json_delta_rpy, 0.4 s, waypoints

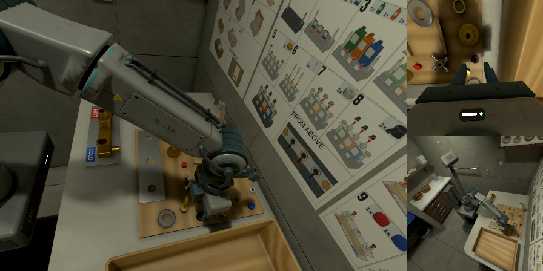R 601 -188 945, 0 -1 -100, 0 -100 1, 40. Base. Camera 447 -379 1432, 33 63 -70, 94 -28 19

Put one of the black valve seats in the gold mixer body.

{"arm": {"position": {"x": 1.5, "y": -1.1, "z": -40.3}, "rotation": {"roll": 0.5, "pitch": -0.2, "yaw": 0.5}}}
